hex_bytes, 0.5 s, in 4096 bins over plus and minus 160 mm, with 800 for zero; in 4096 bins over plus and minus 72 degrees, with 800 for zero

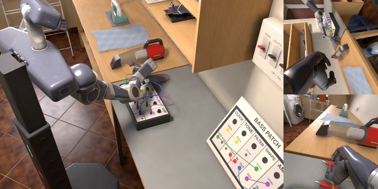R -95 1207 1476, -40 92 -5, -12 0 99, 8, tips 18 30 106, 18 64 108, 6 43 74, -10 40 66, -21 39 59. L -509 943 1692, 60 57 56, -68 1 73, 8, tips 18 -30 107, 18 -64 108, 7 -43 74, -10 -40 66, -21 -39 60. Base. Camera 2053, -2 67 74, 100 3 0

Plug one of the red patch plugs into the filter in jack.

800800800800800800FC08098257FB7FD81C7FC800800800800800800800800800800800800800800800E9C800800800800800800800800800800800800800800800800800800
